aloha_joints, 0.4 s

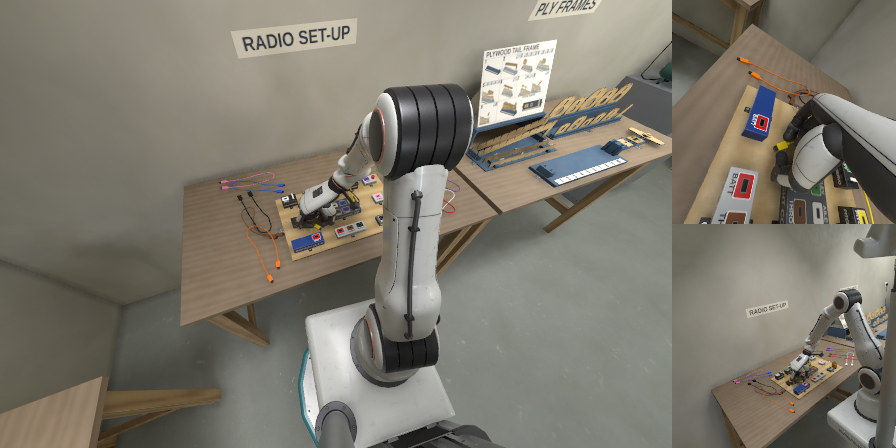R joints 6 22 118 -114 -61 73, 510 85 9, -3 0 -100, 13 99 0, 11, tips 24 43 155, 25 90 157, 9 62 105, -14 57 94, -31 55 85. Torso joints 508. Base. Camera 12 138 714, 57 -14 -81, -25 -97 0
[0.109, 0.392, 2.056, -1.994, -1.073, 1.277, 0.08, 0.024, 0.043, 0.155, 0.025, 0.090, 0.157, 0.009, 0.062, 0.105, -0.014, 0.057, 0.094, -0.031, 0.055, 0.085, 0.508, 0.000, 0.000, 0.000]

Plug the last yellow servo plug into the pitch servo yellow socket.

[0.109, 0.403, 2.057, -1.992, -1.063, 1.264, 0.08, 0.024, 0.046, 0.154, 0.024, 0.089, 0.157, 0.009, 0.062, 0.105, -0.014, 0.058, 0.093, -0.030, 0.055, 0.085, 0.508, 0.000, 0.000, 0.000]
